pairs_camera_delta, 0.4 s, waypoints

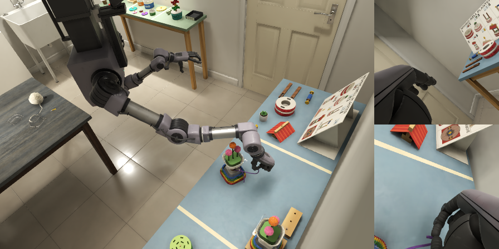R 339 214 1187, -11 81 58, 95 -9 31, 0, tips 16 39 109, 21 51 110, 5 45 64, -12 42 57, -28 40 52. L 27 -375 1620, 57 40 72, -81 41 42, 96, tips 15 22 118, 27 -115 120, 5 -117 119, -17 -116 115, -42 -112 96. Base. Camera 1151, -13 -67 -73

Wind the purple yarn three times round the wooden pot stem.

R: position x=-18 y=-70 z=+71 rotation rx=-8.2 ry=-4.0 rz=-12.9 thumb thumb_x=+0 thumb_y=+5 thumb_z=-2 index index_x=-1 index_y=-5 index_z=-3 middle middle_x=+0 middle_y=+0 middle_z=+0 ring ring_x=+0 ring_y=+0 ring_z=+0 little little_x=+0 little_y=+0 little_z=+0 | L: position x=-1 y=+1 z=+0 rotation rx=+0.5 ry=+0.3 rz=+0.7 grip=-1 thumb thumb_x=+0 thumb_y=+1 thumb_z=+0 index index_x=+0 index_y=-3 index_z=-3 middle middle_x=+0 middle_y=+0 middle_z=+1 ring ring_x=+0 ring_y=+1 ring_z=+1 little little_x=+0 little_y=+0 little_z=+0 | base forward=+0 left=+0 turn_left=+0.0
